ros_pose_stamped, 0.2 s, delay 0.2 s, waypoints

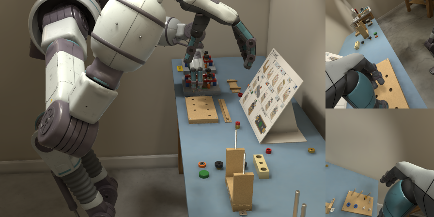R 470 -601 1352, 1 0 -100, 96 -26 1, 119, tips 21 -14 152, 30 130 154, 6 130 155. L 492 321 905, -1 1 -100, -11 99 1, 40, tips 21 -28 154, 34 -88 155, 9 -88 155. Base. Camera 331 -1613 1696, 0 91 -42, 100 -2 -3
right_pose: {position: {x: 0.4700, y: -0.6008, z: 1.3519}, orientation: {x: 0.795, y: 0.607, z: 0.005, w: 0.001}}
right_gripper: {position: 0.1190}
right_thumb: {thumb_x: 0.0213, thumb_y: -0.0136, thumb_z: 0.1519}
right_index: {index_x: 0.0299, index_y: 0.1296, index_z: 0.1536}
right_middle: {middle_x: 0.0058, middle_y: 0.1303, middle_z: 0.1545}
left_pose: {position: {x: 0.4924, y: 0.3214, z: 0.9054}, orientation: {x: 0.054, y: -0.998, z: -0.005, w: 0.004}}
left_gripper: {position: 0.0395}
left_thumb: {thumb_x: 0.0212, thumb_y: -0.0279, thumb_z: 0.1535}
left_index: {index_x: 0.0341, index_y: -0.0881, index_z: 0.1547}
left_middle: {middle_x: 0.0092, middle_y: -0.0876, middle_z: 0.1546}
base: {forward: 0.0000, left: 0.0000, turn_left: 0.000}

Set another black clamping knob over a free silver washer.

right_pose: {position: {x: 0.4699, y: -0.6010, z: 1.3525}, orientation: {x: 0.794, y: 0.607, z: 0.010, w: 0.003}}
right_thumb: {thumb_x: 0.0212, thumb_y: -0.0135, thumb_z: 0.1519}
right_index: {index_x: 0.0300, index_y: 0.1295, index_z: 0.1536}
right_middle: {middle_x: 0.0057, middle_y: 0.1302, middle_z: 0.1545}
left_pose: {position: {x: 0.4955, y: 0.2643, z: 0.9054}, orientation: {x: 0.063, y: -0.998, z: -0.001, w: 0.004}}
left_gripper: {position: 0.0396}
left_thumb: {thumb_x: 0.0214, thumb_y: -0.0276, thumb_z: 0.1535}
left_index: {index_x: 0.0340, index_y: -0.0882, index_z: 0.1547}
left_middle: {middle_x: 0.0092, middle_y: -0.0877, middle_z: 0.1545}
base: {forward: -0.0001, left: 0.0002, turn_left: 0.001}
